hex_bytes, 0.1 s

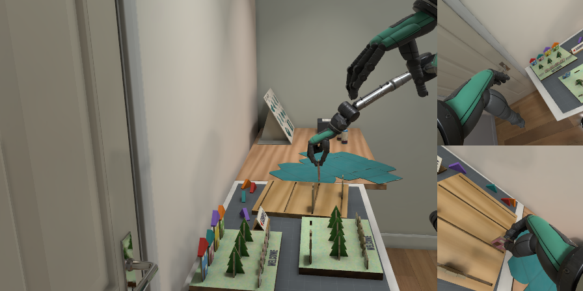R 359 498 1591, 0 100 0, -95 0 30, 0, tips 15 39 124, 24 54 125, 7 54 125, -10 40 60, -21 40 54. L 297 115 779, 0 100 0, 98 0 -19, 96, tips 15 12 123, 21 -106 124, 4 -106 125, -13 -107 122, -28 -104 102. Base. Camera 621, -1 25 97, 100 4 0

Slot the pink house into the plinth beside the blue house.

8CE7FC7437F08067FAFFF800800800800800800800800800800800800800800800800800800800800800000800800800800800800800800800800800800800800800800800800
